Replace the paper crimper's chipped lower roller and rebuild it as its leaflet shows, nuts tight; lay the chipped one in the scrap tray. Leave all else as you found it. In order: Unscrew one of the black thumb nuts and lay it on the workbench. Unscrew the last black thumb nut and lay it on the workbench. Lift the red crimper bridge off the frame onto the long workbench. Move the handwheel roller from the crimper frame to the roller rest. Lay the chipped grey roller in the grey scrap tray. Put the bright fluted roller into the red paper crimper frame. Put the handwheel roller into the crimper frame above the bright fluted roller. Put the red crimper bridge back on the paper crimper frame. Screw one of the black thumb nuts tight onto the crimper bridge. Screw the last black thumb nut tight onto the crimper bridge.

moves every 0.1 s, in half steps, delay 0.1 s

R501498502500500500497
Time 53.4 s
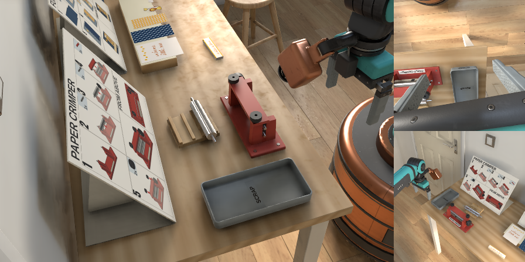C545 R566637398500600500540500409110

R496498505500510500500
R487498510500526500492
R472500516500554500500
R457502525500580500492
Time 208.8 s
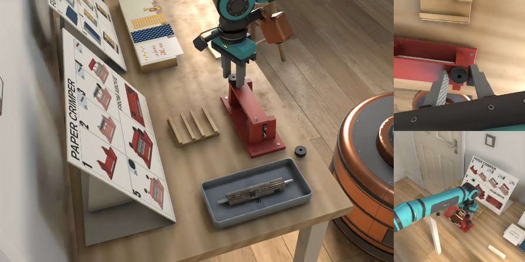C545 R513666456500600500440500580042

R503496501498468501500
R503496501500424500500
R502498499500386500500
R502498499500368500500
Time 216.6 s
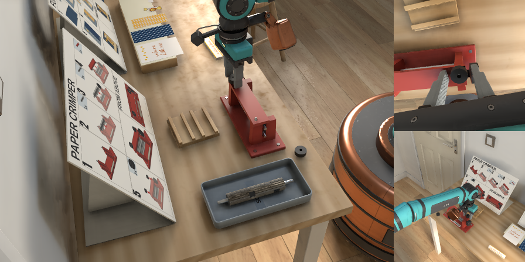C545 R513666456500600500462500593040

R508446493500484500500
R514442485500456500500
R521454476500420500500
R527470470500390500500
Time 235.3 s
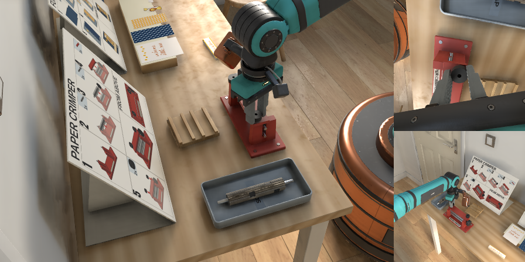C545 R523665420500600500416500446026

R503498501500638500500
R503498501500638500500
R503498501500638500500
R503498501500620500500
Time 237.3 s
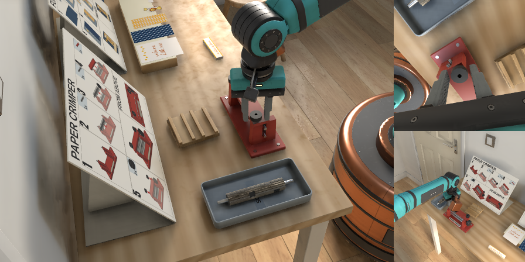C545 R523665420501600500400501493037

R503498501501364502500
R503498501500364500500
R503498501500364500500
R501498502500362500500
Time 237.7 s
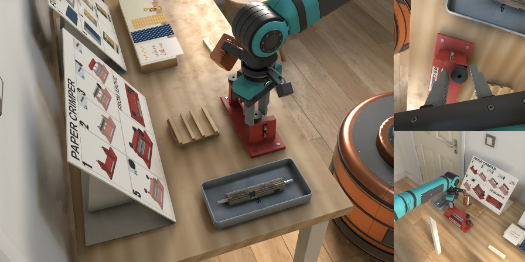C545 R523665420501600500436501423037

R501498502498362501500
R501498502498362501500
R503498501498362501500
R503496501500362500500
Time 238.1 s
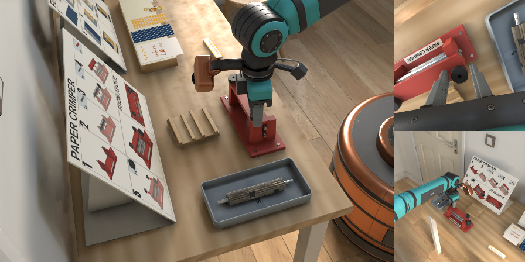C545 R523666420500600500512500401037

R502496499500364500500
R500496500500364500500
R501498502500364500500
R501498502500362500500
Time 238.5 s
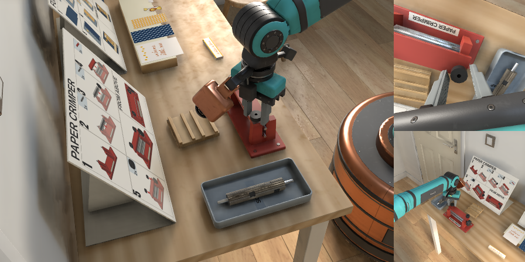C545 R523665420500600501580500440037

R503498501500362500500
R502498499499362498500
R501498502499364498500
R501498502499364498500
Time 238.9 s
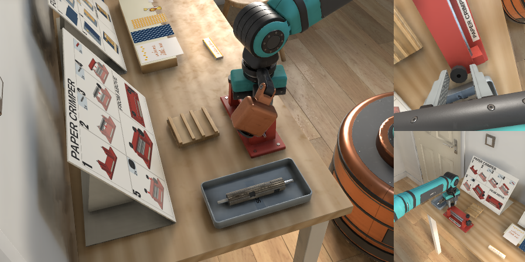C545 R523665420500600500599500517037

R501498502500364500500
R502498499500362500500
R502498499500362500500
R500498500500368500500
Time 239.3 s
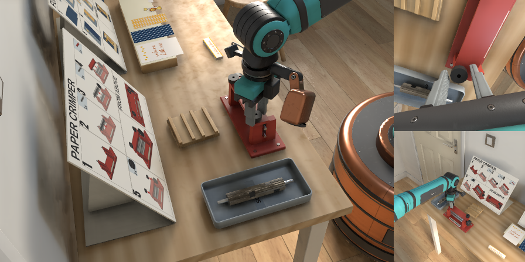C545 R523665420499600500556500583037

R501496502500404500500
R501496502500446500479
R503496501502482499500
hold
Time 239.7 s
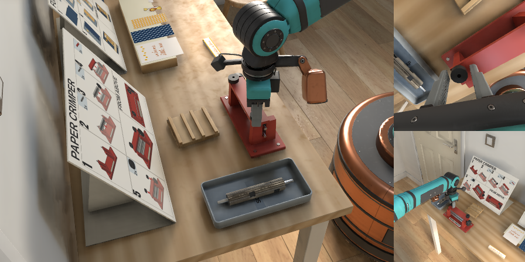C545 R523665420500600499507501600028

hold
R503498501500506500500
R503498501500542500500
R503498501500584500500
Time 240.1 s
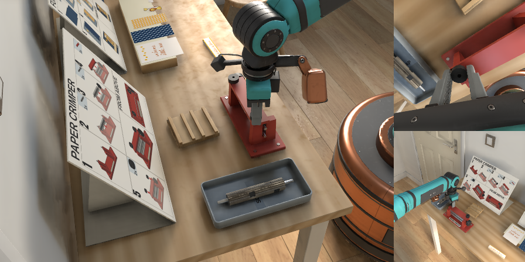C545 R523665420500600500508500600027

R503498501500620500500
R503498501500634500500
R503498501500638500500
R503498501500638500500
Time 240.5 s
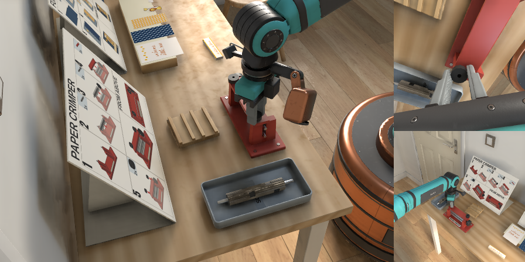C545 R523665420500600500568500573027

R503498501500638500500
R503498501500638500500
R503498501500638500500
R503498501500636500500
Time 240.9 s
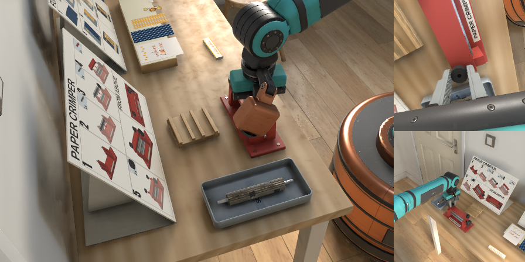C545 R523665420500600500600500501027

R503498501500636500500
R503498501500636500500
R503498501500638500500
R503498501500638500500
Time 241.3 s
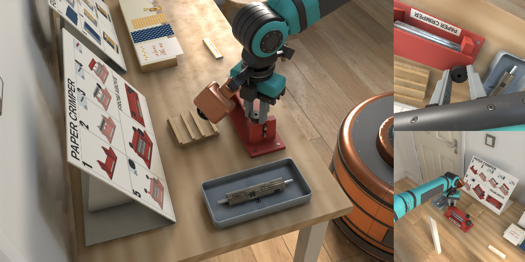C545 R523665420500600500570500429027

R503498501500638500500
R503498501500638500500
R503498501500638500500
R503498501500638500500
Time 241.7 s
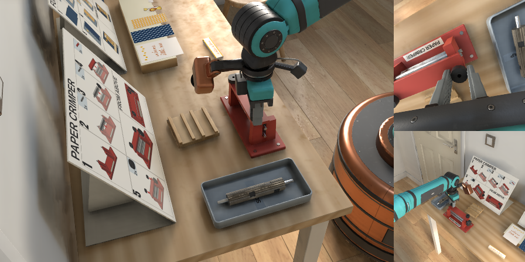C545 R523665420501600500497500400027

R503498501500636500500
R503498501500636500500
R503498501501636502500
R503498501501638502500
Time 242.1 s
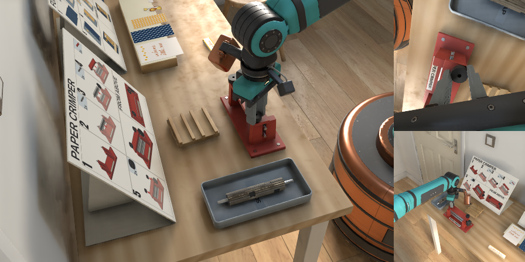C545 R523665420501600500426500433027

R503498501500638500500
R503498501500638500500
R503498501500638500500
R503498501500638500500
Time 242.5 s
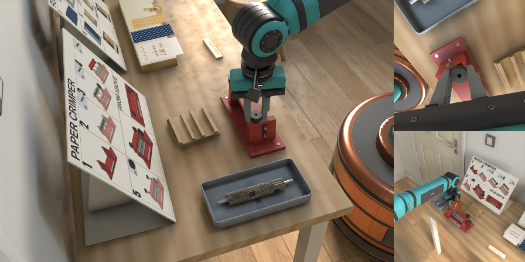C545 R523666420500600500400500508027

R503498501500614500500
R503498501500570500500
hold
hold
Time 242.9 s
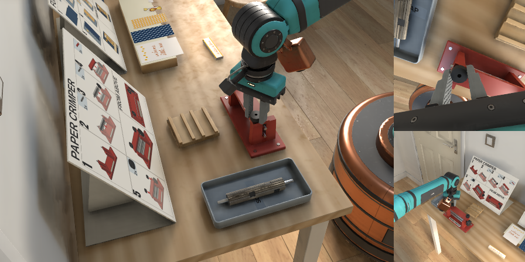C545 R523666420500600500422500563027

hold
hold
R503498501500500500515
R503498501500500500510
hold
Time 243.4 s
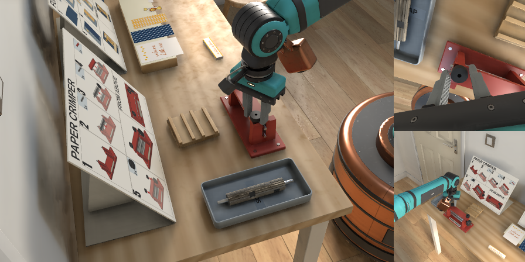C545 R523666420500600500423500564039

hold
R500498500500474500500
R500498500500432500500
R501498502500392500500
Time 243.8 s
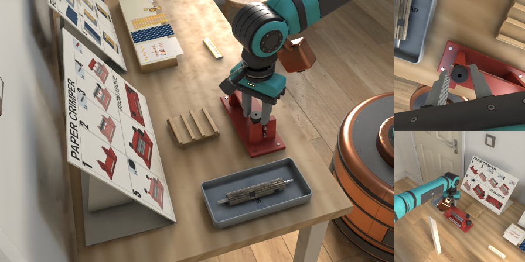C545 R523666420500600500419500559037

R503498501500370500500
R503498501500364500500
R503498501500362500500
R501498502498362501500
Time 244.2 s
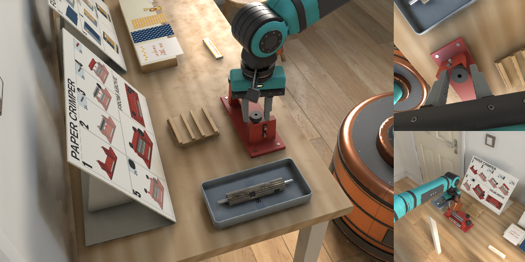C545 R523666420501600500401501489037

R501496502498362501500
R503496501499362503500
R503496501501362502500
R503498501501362502500
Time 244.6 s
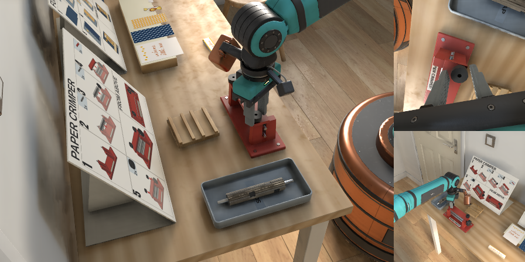C545 R523666420501600500440500420037

R500498500500364500500
R500498500500364500500
R501498502498364501500
R503498501498362501500
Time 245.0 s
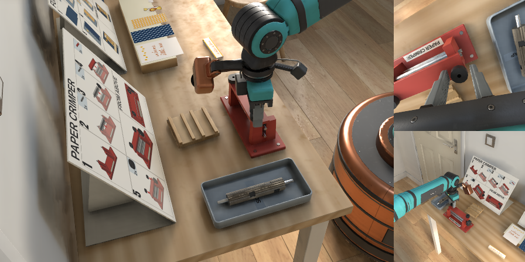C545 R523666420500600501516501401037

R503498501498362501500
R503498501500362500500
R501498502500364500500
R501496502500364500500
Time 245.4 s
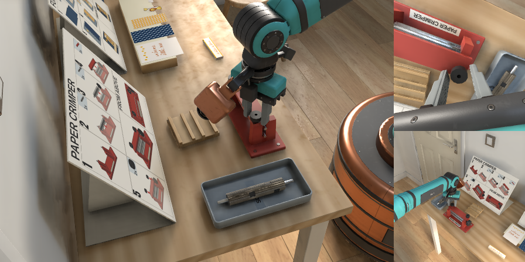C545 R523666420500600500582500443037

R500496500500364500500
R500496500500362500500
R502498499500362500500
R503498501499362498500
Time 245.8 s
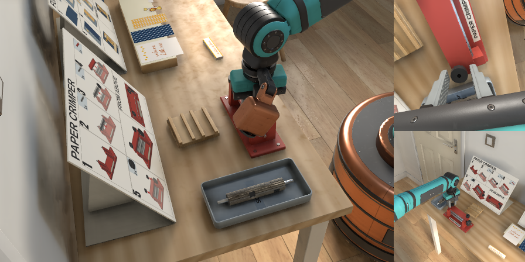C545 R523666420499600500598501520037

R503498501501362497500
R501498502502362499500
R500498500500364500500
R501498502500374500500
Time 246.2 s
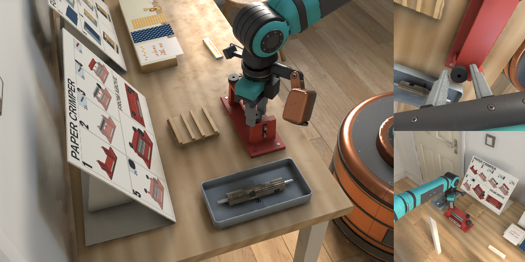C545 R523666420500600500552500585037

R503498501500412500500
R503498501500454500479
hold
hold
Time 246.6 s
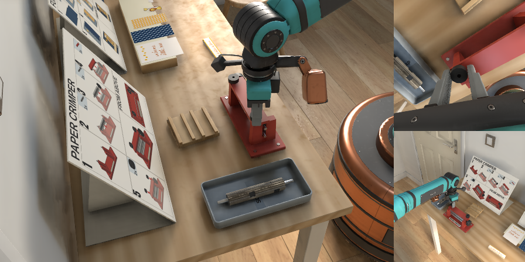C545 R523666420500600499506501600027

hold
R501496502502512499500
R501496502500550500500
R501496502500594500500
R501496502500624500500
